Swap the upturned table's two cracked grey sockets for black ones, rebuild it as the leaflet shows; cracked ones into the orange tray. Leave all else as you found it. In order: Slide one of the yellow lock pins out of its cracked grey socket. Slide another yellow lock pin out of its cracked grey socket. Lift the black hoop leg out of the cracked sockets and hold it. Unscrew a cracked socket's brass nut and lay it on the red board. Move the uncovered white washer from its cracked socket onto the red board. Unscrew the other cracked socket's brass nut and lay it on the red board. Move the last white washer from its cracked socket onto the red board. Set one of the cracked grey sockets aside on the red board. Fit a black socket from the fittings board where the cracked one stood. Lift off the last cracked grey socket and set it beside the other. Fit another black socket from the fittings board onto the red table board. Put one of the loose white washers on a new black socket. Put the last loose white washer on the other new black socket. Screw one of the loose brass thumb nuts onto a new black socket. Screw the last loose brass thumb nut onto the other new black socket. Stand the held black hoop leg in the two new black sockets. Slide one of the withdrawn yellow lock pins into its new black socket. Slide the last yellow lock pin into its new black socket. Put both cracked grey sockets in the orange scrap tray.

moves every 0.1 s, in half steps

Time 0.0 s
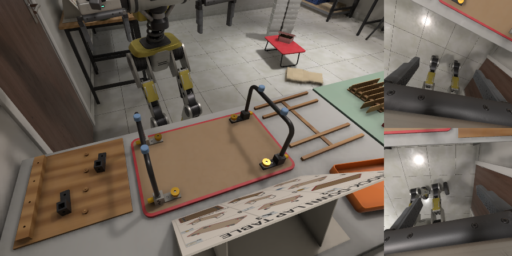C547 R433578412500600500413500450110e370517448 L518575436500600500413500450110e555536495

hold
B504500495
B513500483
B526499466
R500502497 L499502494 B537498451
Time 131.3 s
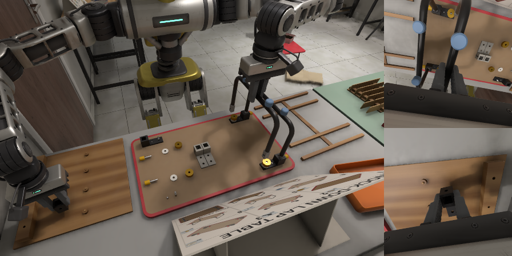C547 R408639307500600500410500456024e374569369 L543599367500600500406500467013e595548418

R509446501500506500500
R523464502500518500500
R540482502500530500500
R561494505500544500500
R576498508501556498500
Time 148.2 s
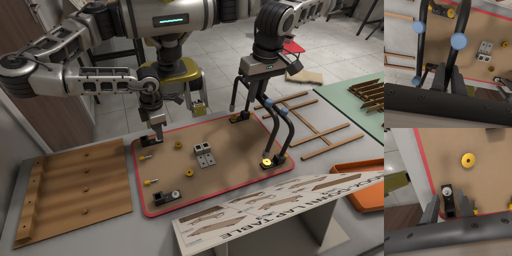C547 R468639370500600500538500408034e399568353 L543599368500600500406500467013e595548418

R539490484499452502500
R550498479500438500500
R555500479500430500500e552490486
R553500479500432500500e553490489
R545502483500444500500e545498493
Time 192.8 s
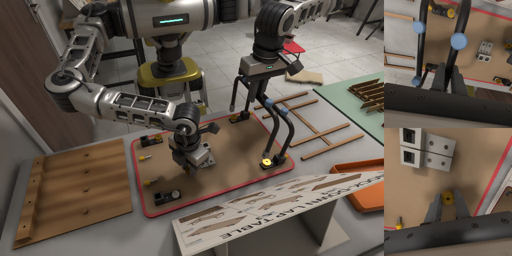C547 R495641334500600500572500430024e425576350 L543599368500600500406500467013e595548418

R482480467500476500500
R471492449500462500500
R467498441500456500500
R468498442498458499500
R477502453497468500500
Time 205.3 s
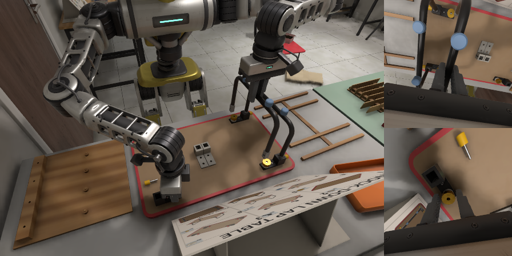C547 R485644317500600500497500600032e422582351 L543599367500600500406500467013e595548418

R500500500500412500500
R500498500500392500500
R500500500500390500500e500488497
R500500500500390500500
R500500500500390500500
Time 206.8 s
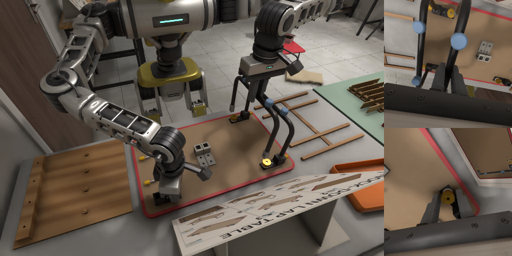C547 R485644317500600500504500400033e422577350 L543600368500600500406500467013e595548418

R500500500500390500500e497494500
R500500500500390500500
R500500500500390500500
R500500500500390500500e497494500
R500500500500388500500
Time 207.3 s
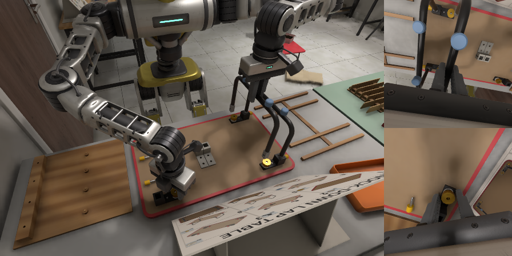C547 R485644317500600500588500453033e422576350 L543599368500600500406500467013e595548418

R500500500500388500500
R500500500500390500500e497496500
R500500500500390500500
R498498499500390500500
R500500500500396500500e497494500
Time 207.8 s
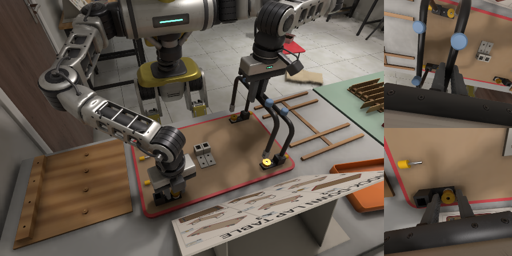C547 R485644317500600500585500552033e422576350 L543600368500600500406500467013e595548418

R500500500500436500500
R500500500500478500500
R500500500
hold
R500500500501500498467
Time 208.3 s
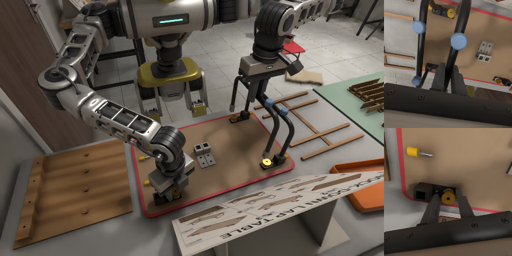C547 R485644317500600500574500568030e422575350 L543599368500600500406500467013e595548418

hold
hold
hold
R500500500500508500500
R500500500500544500500
R500500500500582500500
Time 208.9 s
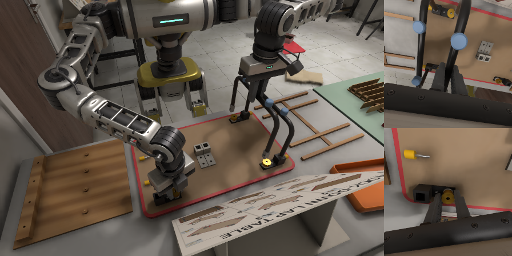C547 R485644317500600500582500557025e422575350 L543600368500600500406500467013e595548418

R500500500500600500500e500498500
R500500500500602500500
R500500500500602500500
R500500500500602500500
R500500500500602500500e500502500
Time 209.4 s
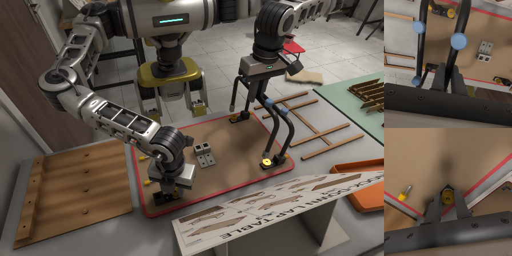C547 R485644317500600500594500466025e422576350 L543600367500600500406500467013e595548418

R500500500500604500500
R500500500500604500500
R500500500500602500500e500500500
R500500500500602500500
R500500500500604500500
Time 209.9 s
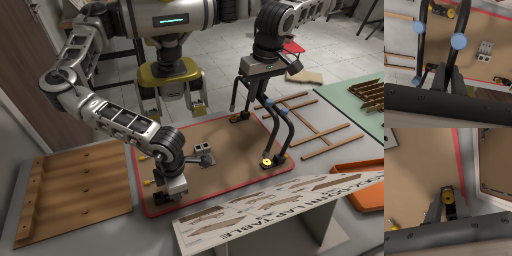C547 R485644317500600500534500406025e422577350 L543599368500600500406500467013e595548418

R500500500500604500500
R500500500500602500500e500502500
R500500500500602500500
R500500500500602500500
R500500500500602500500e500502500
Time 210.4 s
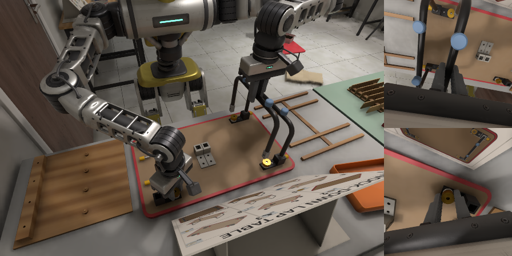C547 R485644317500600500434500425025e422578350 L543600368500600500406500467013e595548418

R500502500500604500500
R500500500500604500500
R500500500500602500500
R500500500500602500500e499502502
R500500500500604500500
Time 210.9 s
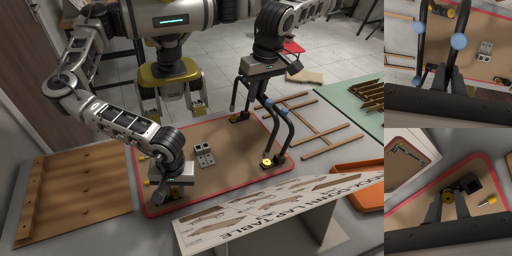C547 R485644317500600500401500512025e422579350 L543599367500600500406500467013e595548418

R500502500500604500500
R500502500500602500500
R500502500500602500500e496502502
R500502500500602500500
R500502500500604500500
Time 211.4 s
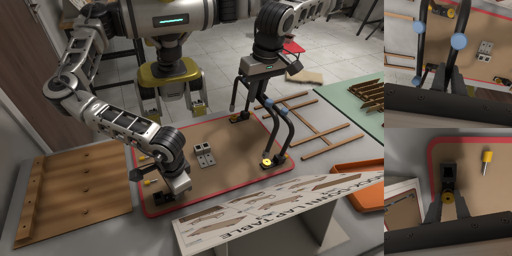C547 R485644317500600500454500589025e422581351 L543600368500600500406500467013e595548418

R500502500500596500500
R500500500500560500500
hold
hold
hold
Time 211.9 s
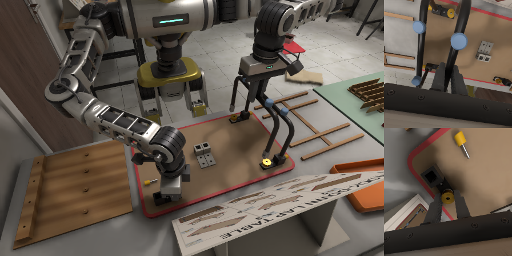C547 R485644317500600500499500600025e422583351 L543599368500600500406500467013e595548418

R500500500500500500510
R500500500500500500508
hold
hold
R500500500500474500500
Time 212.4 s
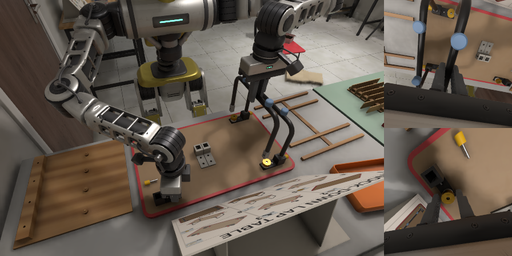C547 R485644317500600500497500600033e422583351 L543599368500600500406500467013e595548418

R500500500500430500500e500490497
R500500500500400500500
R498500499500392500500
R500500500501390498500e498492499
R500500500500390500500
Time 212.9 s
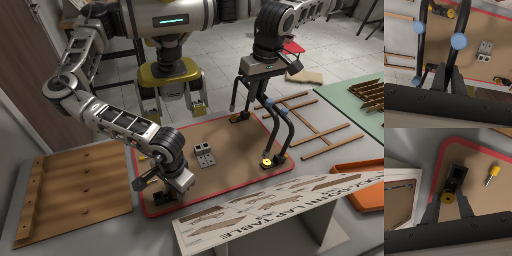C547 R485644317500600500417500556033e422581351 L543599367500600500406500467013e595548418

R500500500500390500500
R500500500500388500500e501494498
R500498500500388500500
R500498500500390500500
R500500500500390500500e498490499
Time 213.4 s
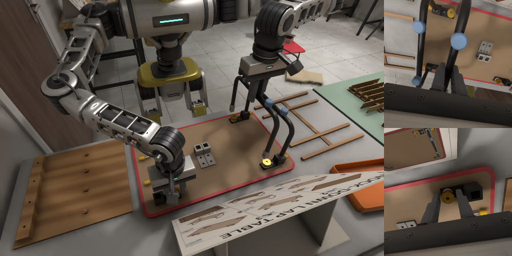C547 R485644317500600500410500456033e422579350 L543600368500600500406500467013e595548418

R500502500500390500500
R500500500500390500500
R500500500500388500500
R500500500500388500500e501492498
R500500500500390500500
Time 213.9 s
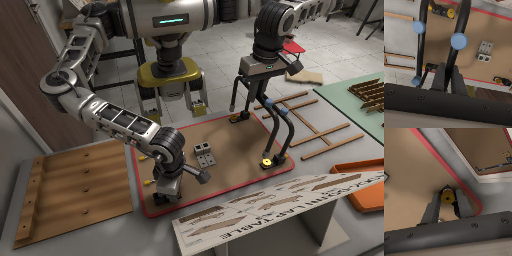C547 R485644317500600500483500401033e422577350 L543600368500600500406500467013e595548418

R500498500500390500500
R500500500500390500500
R500500500500390500500e501492498
R500500500500388500500
R500500500500388500500
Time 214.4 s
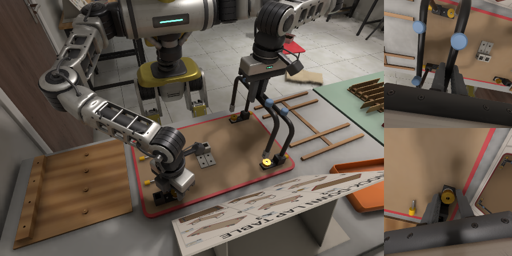C547 R485644317500600500583500444033e422576350 L543600368500600500406500467013e595548418

R500500500500390500500
R500500500498390499500e498492499
R500500500498390499500
R500500500500390500500
R500500500500388500500
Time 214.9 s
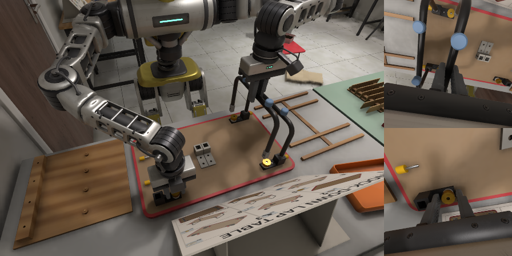C547 R485644317500600500590500544033e422575350 L543600367500600500406500467013e595548418

R500500500500414500500
R500500500500460500500
R500500500500490500500
hold
hold
R500500500500500500467
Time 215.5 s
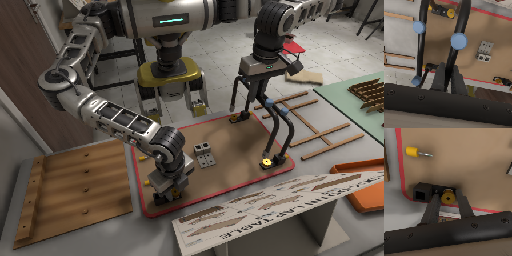C547 R485644317500600500574500568033e422576350 L543600368500600500406500467013e595548418

hold
hold
hold
R500500500500524500500e501494498
R500500500500566500500
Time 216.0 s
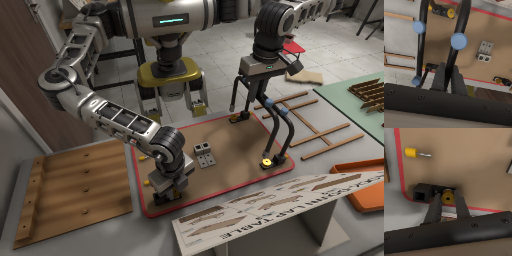C547 R485644317500600500578500563025e422575350 L543600368500600500406500467013e595548418

R500500500500594500500
R500500500500600500500
R500500500500602500500e500498500
R500500500500604500500
R500500500500604500500
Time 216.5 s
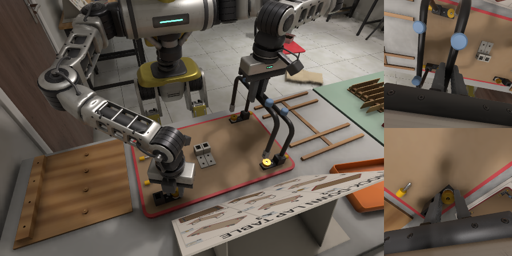C547 R485644317500600500597500475025e422576350 L543599367500600500406500467013e595548418

R500500500500602500500
R500500500500602500500e503502500
R500500500500602500500
R500500500500602500500
R500500500500604500500e500502500
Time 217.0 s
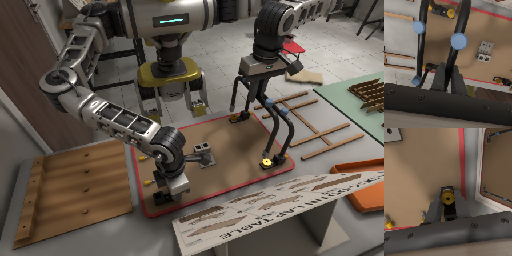C547 R485644317500600500534500406025e422577350 L543600367500600500406500467013e595548418

R500500500500604500500
R500500500500602500500
R500500500500602500500
R500500500500604500500e500498500
R500500500500604500500
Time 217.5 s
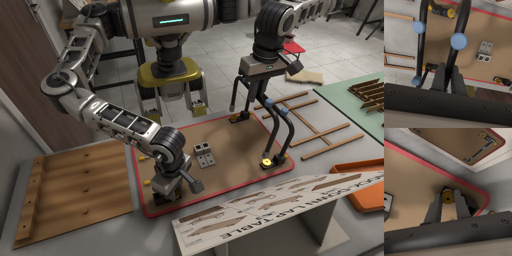C547 R485644317500600500449500414025e422578350 L543599368500600500406500467013e595548418

R500500500500602500500
R500500500500602500500
R500500500500602500500
R500500500500604500500e500500500
R500500500500604500500
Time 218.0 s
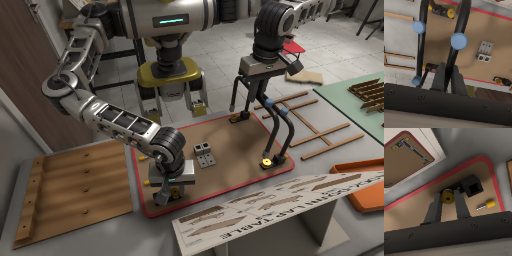C547 R485644317500600500400500503025e422579350 L543599367500600500406500467013e595548418

R500500500500602500500
R500500500500602500500
R500500500500602500500
R500500500500604500500e500502500
R500500500500604500500
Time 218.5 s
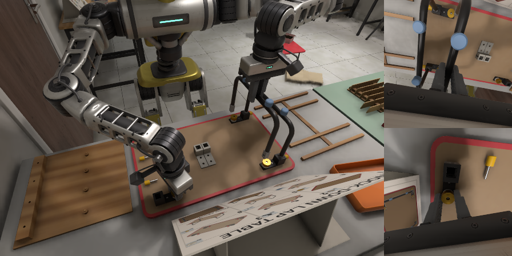C547 R485644317500600500446500584025e422581351 L543600368500600500406500467013e595548418

R500500500500602500500
R500500500500580500500
R500500500500538500500
hold
hold
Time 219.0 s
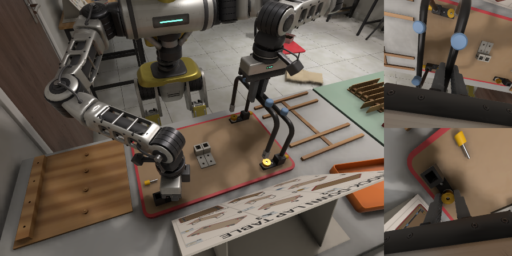C547 R485644317500600500499500600025e422582351 L543599368500600500406500467013e595548418

R500500500500500500510
R500500500500500500508
hold
hold
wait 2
R500500500500492500500
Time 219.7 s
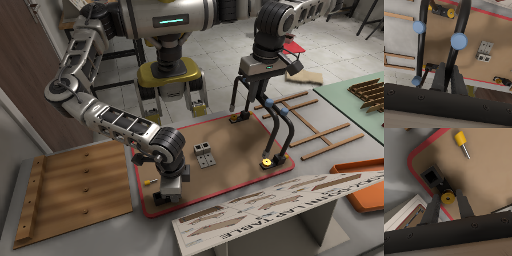C547 R485644317500600500498500600033e422582351 L543599368500600500406500467013e595548418

R500500500500454500500
R500500500500412500500e500486497
R500498500500394500500
R500498500500390500500
R500502500500388500500
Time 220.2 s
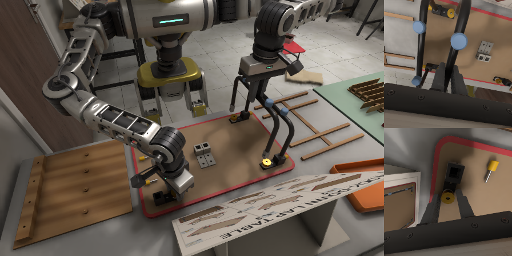C547 R485644317500600500430500572033e422580351 L543599368500600500406500467013e595548418

R500500500500390500500
R500500500500390500500e502488497
R500500500500388500500
R500500500500390500500
R500500500500390500500
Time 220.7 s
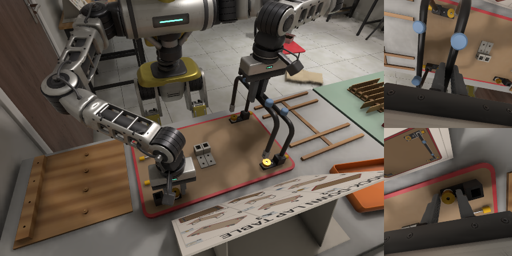C547 R485644317500600500403500476033e422579350 L543599368500600500406500467013e595548418

R500500500500390500500
R500500500500390500500e501492498
R500500500500388500500
R500500500500388500500
R500500500500390500500
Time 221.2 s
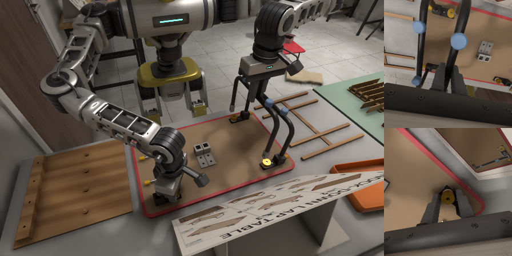C547 R485644317500600500483500401033e422578350 L543600368500600500406500467013e595548418

R500498500500390500500e501492498
R500498500500390500500
R500500500500390500500
R500502500500388500500e501492498
R500500500500388500500
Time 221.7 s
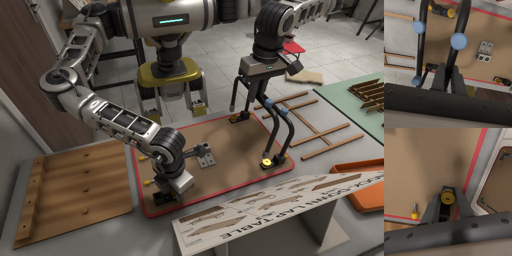C547 R485644317500600500577500436033e422576350 L543600368500600500406500467013e595548418

R500498500498390499500
R502500501498390499500
R500500500500390500500e500494500
R500500500500390500500
R500500500500390500500
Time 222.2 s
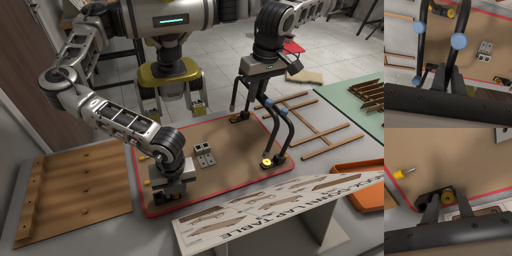C547 R485644317500600500594500534033e422575350 L543599367500600500406500467013e595548418

R500502500500396500500
R500500500500434500500
hold
hold
hold
R500500500500500500467
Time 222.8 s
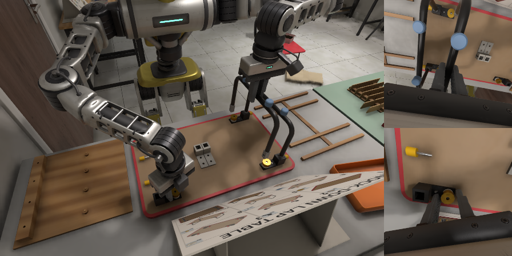C547 R485644317500600500574500568033e422576350 L543600368500600500406500467013e595548418

hold
hold
hold
R500500500500524500500e497494500
R500500500500566500500
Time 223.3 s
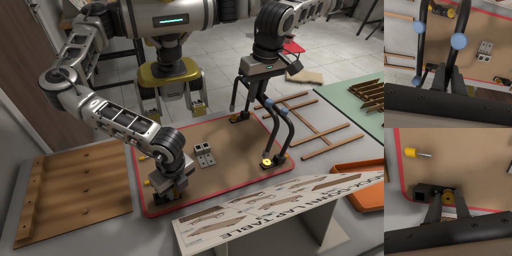C547 R485644317500600500578500562025e422575350 L543600368500600500406500467013e595548418

R500500500500596500500
R500500500500606500500e500500500
R500500500500606500500
R500500500500606500500
R500500500500606500500
